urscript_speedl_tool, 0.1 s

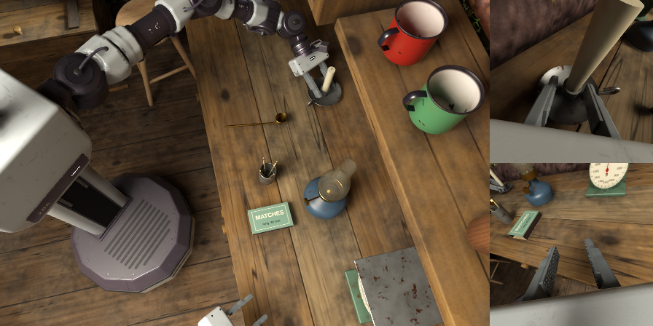R 19 947 -14, 67 53 52, 61 0 -79, 46. L 239 1001 602, 51 53 -68, -80 0 -60, 45. Camera 1016, -1 94 35, 100 1 0

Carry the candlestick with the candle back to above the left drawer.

speedl(in_tool([0.000, 0.000, 0.000, 0.00, 0.00, 0.00]), a=5) # right
rq_move(142) # right
speedl(in_tool([-0.007, 0.007, -0.028, 0.00, 0.00, 0.00]), a=5) # left
rq_move(143) # left
